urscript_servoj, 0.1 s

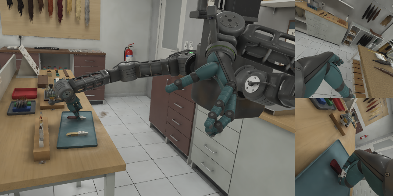R joints 75 36 -87 53 55 -113 101, 570 -437 25, -43 2 -90, -8 -100 1, 12, tips 15 26 124, 17 64 126, 7 44 68, -10 41 60. L joints 17 100 11 131 -113 101 -16, 453 456 380, 81 1 -59, 25 -91 33, 96, tips 15 12 123, 21 -106 124, 4 -106 125, -13 -107 122. Torso joints 537. Base. Camera 692 826 512, -36 -89 -28, -93 36 8
servoj([1.3107, 0.6233, -1.5137, 0.9301, 0.9655, -1.9783, 1.7595]) # right
rq_move(222) # right
set_thumb([0.015, 0.026, 0.124]) # right
set_index([0.017, 0.064, 0.126]) # right
set_middle([0.007, 0.044, 0.068]) # right
set_ring([-0.010, 0.041, 0.060]) # right
servoj([0.2910, 1.7429, 0.1993, 2.2868, -1.9713, 1.7638, -0.2826]) # left
rq_move(0) # left
set_thumb([0.015, 0.012, 0.123]) # left
set_index([0.021, -0.106, 0.124]) # left
set_middle([0.004, -0.106, 0.125]) # left
set_ring([-0.013, -0.107, 0.122]) # left
set_torso([0.537])
set_base([0.000, 0.000, 0.0000])

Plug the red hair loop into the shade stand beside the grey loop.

servoj([1.3234, 0.7187, -1.4702, 1.1319, 0.9457, -1.9604, 1.8938]) # right
rq_move(255) # right
set_thumb([0.017, 0.042, 0.120]) # right
set_index([0.018, 0.049, 0.121]) # right
set_middle([0.007, 0.044, 0.066]) # right
set_ring([-0.010, 0.042, 0.058]) # right
set_base([0.000, 0.000, -0.0002])
